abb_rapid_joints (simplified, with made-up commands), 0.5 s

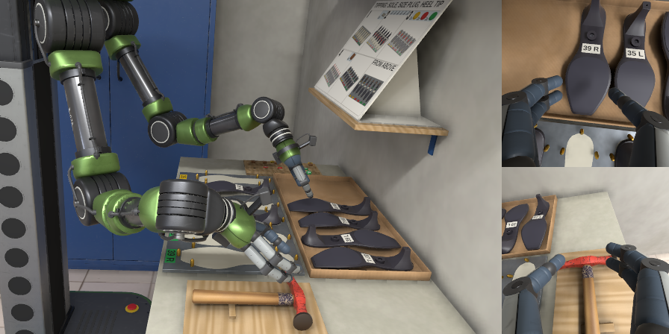R joints 57 20 96 71 -111 46, 535 -563 913, 82 0 -58, -2 -100 -3, 56, tips 0 -37 146, 12 36 147, -12 36 147. L joints -31 30 86 18 -72 111, 672 -117 876, 53 6 -85, 3 -100 -5, 63, tips 0 41 145, 12 -39 146, -12 -40 146. Torso joints 521. Base. Camera 374 -1227 1321, 12 94 -33, 99 -9 9
T_ROB_R: MoveAbsJ [56.8,20.4,95.8,71.4,-110.6,45.6], v10, fine, tool0;
T_ROB_R: g_MoveTo 56.5;
T_ROB_R: Set_thumb [0.0,-37.2,145.6];
T_ROB_R: Set_index [11.5,36.3,146.8];
T_ROB_R: Set_middle [-11.5,36.3,146.8];
T_ROB_L: MoveAbsJ [-30.6,30.0,85.5,18.4,-71.9,110.8], v10, fine, tool0;
T_ROB_L: g_MoveTo 63.4;
T_ROB_L: Set_thumb [0.0,41.0,145.1];
T_ROB_L: Set_index [11.5,-39.3,146.3];
T_ROB_L: Set_middle [-11.5,-39.8,146.4];
Set_torso [521.0];
Set_base [0.0,0.0,0.0];

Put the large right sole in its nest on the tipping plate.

T_ROB_R: g_MoveTo 56.3;
T_ROB_R: Set_thumb [0.0,-37.4,145.6];
T_ROB_R: Set_index [11.5,36.3,147.1];
T_ROB_R: Set_middle [-11.5,36.3,147.1];
T_ROB_L: MoveAbsJ [-26.1,45.1,54.8,25.6,-62.8,102.6], v300, fine, tool0;
T_ROB_L: g_MoveTo 63.5;
T_ROB_L: Set_thumb [0.0,40.8,145.0];
T_ROB_L: Set_index [11.5,-39.3,145.9];
T_ROB_L: Set_middle [-11.5,-39.9,146.3];
Set_base [-0.1,0.0,0.0];
